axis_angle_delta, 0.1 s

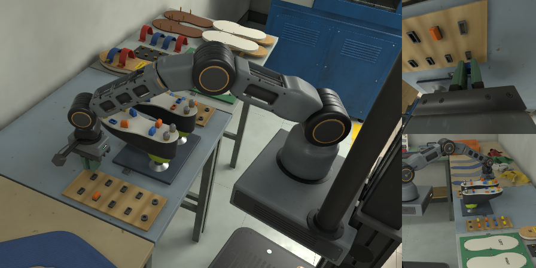R 553 334 64, -1 0 -100, 98 21 -1, 11. Base. Camera -41 811 830, 36 -67 -65, -83 -55 10

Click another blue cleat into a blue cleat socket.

position: 0.0 -0.6 5.3; rotation: 0.00 0.00 1.00 12.0; gripper: 0.0
base: 0.0 0.0 0.0
